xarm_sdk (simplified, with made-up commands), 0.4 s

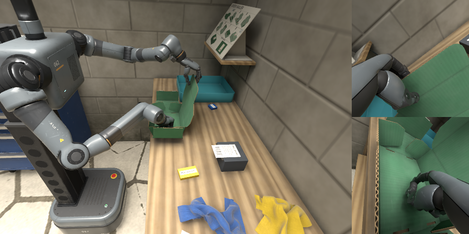R 546 10 8, 3 5 -100, 58 81 6, 0, tips 35 78 94, 30 110 120, 6 40 65, -13 38 59. L 688 110 263, 9 -2 -100, -100 0 -9, 15, tips 17 -29 124, 25 -60 125, 6 -62 125, -14 -61 122. Base. Camera 532 -743 662, 8 80 -59, 100 -6 5
right.set_servo_cartesian([545.6, 10.3, 7.9, 176.8, 0.0, 144.4])
right.set_gripper_position(0)
right.move_thumb(35.3, 77.6, 94.1)
right.move_index(29.5, 109.7, 119.9)
right.move_middle(5.6, 40.4, 64.5)
right.move_ring(-13.0, 37.8, 59.1)
left.set_servo_cartesian([688.3, 110.0, 262.9, -175.0, -0.9, -90.0])
left.set_gripper_position(133)
left.move_thumb(17.2, -29.4, 123.8)
left.move_index(24.7, -60.0, 125.1)
left.move_middle(5.6, -62.0, 124.7)
left.move_ring(-13.8, -60.6, 121.5)
base.move(0.0, 0.0, 0.0)

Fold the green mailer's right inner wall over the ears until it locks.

right.set_servo_cartesian([543.9, 7.1, -4.5, 180.0, 0.2, 144.4])
right.move_index(28.5, 98.7, 123.9)
right.move_middle(5.6, 40.4, 64.9)
right.move_ring(-12.8, 37.9, 59.0)
left.set_servo_cartesian([664.7, 110.6, 266.1, -177.6, -0.9, -90.0])
left.set_gripper_position(0)
left.move_thumb(17.2, -37.4, 123.8)
left.move_index(23.5, -51.6, 125.2)
left.move_middle(5.6, -53.8, 124.8)
left.move_ring(-12.5, -51.8, 121.3)
